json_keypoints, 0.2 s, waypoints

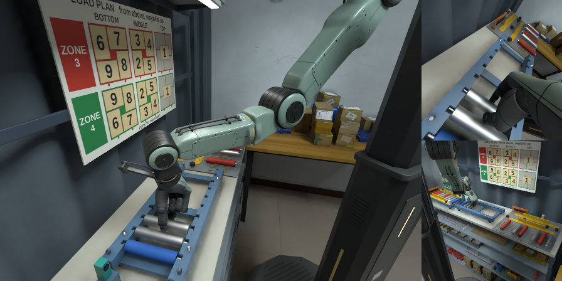R 115 598 916, -27 22 -94, 72 -60 -34, 12, tips 20 35 148, 21 78 149, 8 54 76, -13 51 68. Base. Camera -343 676 1385, 83 -38 -41, -41 -91 2
{"arm": {"points": [146.8, 571.9, 1029.2, 103.3, 607.7, 922.0, 126.6, 588.3, 910.9], "thumb": [20.1, 35.0, 148.4], "index": [20.8, 78.2, 149.5], "middle": [8.1, 54.5, 75.8], "ring": [-13.5, 51.3, 67.8]}, "base": [0.0, 0.0, 0.000]}

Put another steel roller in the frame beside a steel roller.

{"arm": {"points": [146.9, 571.5, 1027.5, 107.8, 603.6, 918.2, 122.3, 591.5, 911.4], "thumb": [21.8, 45.4, 145.6], "index": [22.3, 67.7, 146.5], "middle": [8.1, 54.1, 76.0], "ring": [-13.4, 50.5, 68.2]}}
